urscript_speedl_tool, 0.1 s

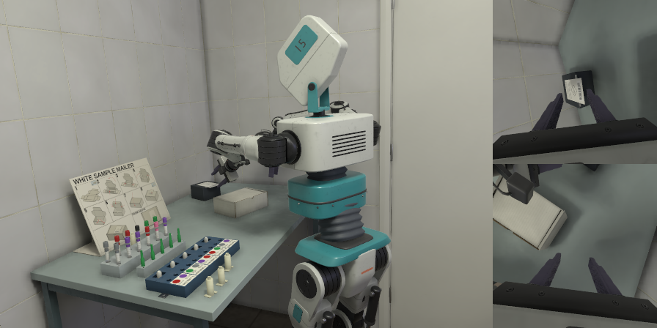R 110 423 1868, -15 99 0, 33 5 94, 70. L -183 445 1912, -48 52 70, 38 85 -37, 60. Base. Camera 559, -1 19 98, 100 6 0

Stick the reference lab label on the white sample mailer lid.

speedl(in_tool([0.000, 0.000, 0.000, 0.00, 0.00, 0.00]), a=5) # right
rq_move(117) # right
speedl(in_tool([-0.008, 0.012, 0.094, 0.00, 0.00, 0.00]), a=5) # left
rq_move(136) # left
set_base([0.000, 0.000, 0.00])
